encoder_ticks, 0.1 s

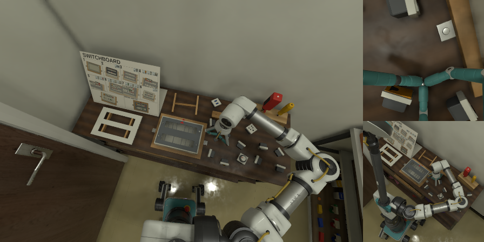R joints 106 53 -89 108 -89 92 -155, 537 -181 -21, 0 0 -100, 86 51 0, 4, tips 0 -9 166, 7 4 167, -7 4 167. Torso joints 156. Base. Camera 273 -2 861, 36 4 -93, 9 -100 0
3255,2648,1038,3276,1031,3090,280,4,0,-9,166,7,4,167,-7,4,167,156,0,0,2048

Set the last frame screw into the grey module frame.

3255,2648,1037,3276,1030,3090,279,0,0,-6,165,3,2,165,-3,2,165,156,0,0,2048
